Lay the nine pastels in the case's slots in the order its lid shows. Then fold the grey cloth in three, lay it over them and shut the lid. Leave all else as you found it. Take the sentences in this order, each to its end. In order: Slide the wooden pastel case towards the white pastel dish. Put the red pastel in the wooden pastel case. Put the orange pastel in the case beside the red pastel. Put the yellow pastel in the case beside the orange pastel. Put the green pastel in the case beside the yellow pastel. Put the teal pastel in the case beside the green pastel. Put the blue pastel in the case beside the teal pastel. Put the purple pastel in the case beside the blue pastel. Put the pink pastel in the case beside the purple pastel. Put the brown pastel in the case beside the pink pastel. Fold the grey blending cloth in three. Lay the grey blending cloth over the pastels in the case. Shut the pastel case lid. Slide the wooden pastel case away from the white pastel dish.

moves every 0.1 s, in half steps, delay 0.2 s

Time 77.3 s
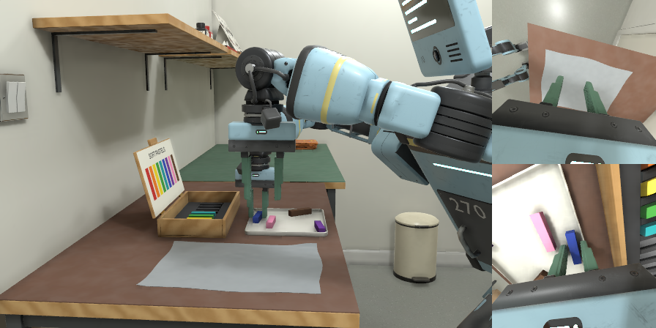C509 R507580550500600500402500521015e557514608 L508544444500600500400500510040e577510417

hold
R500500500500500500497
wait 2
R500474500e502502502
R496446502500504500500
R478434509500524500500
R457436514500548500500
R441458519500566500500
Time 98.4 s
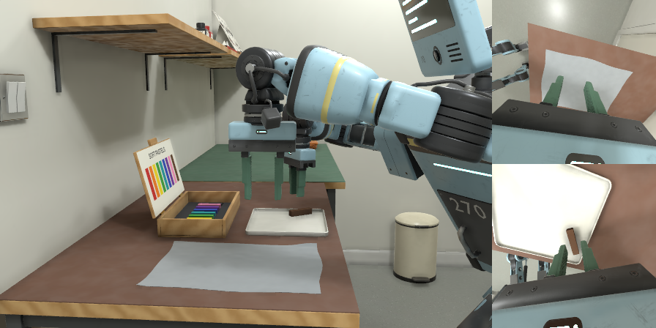C509 R535571562499600501459499591026e577533625 L508544444500600500400500510040e577510417

R502502500
hold
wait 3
R498516504498500500500
R496532506
R498534504
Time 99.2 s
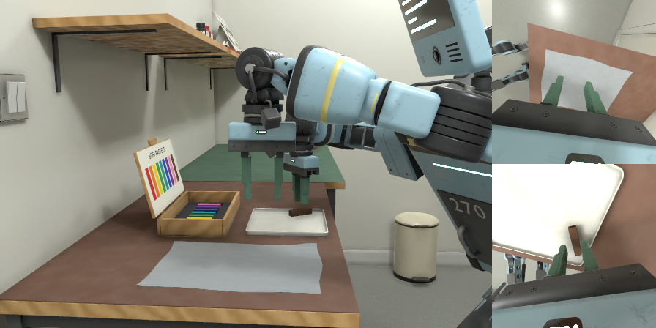C509 R536575562500600500458500591026e578535625 L508544444500600500400500510040e577510417

R500528500
R500516498
hold
hold
R500500500500500500487
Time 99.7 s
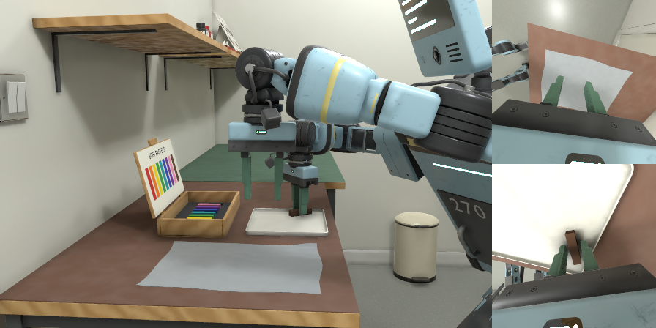C509 R536581562500600500458500591026e579537626 L508544444500600500400500510040e577510417

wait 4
R500500500500500500497
hold
hold
R500474502
R496446504
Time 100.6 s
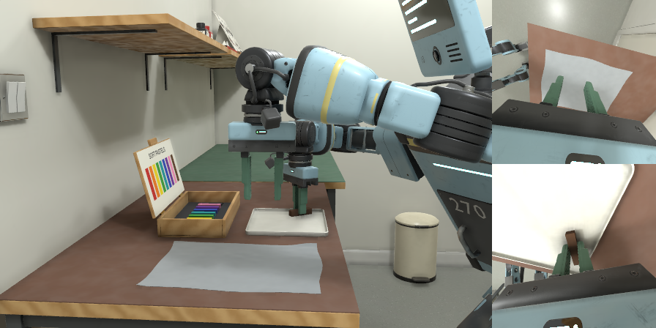C509 R536581562500600500458500591015e579537626 L508544444500600500400500510040e577510417

R478432509500506500500
R453432518500512500500
R423454529500518500500
R398482537500522500500
R388498543502526500500e463450474
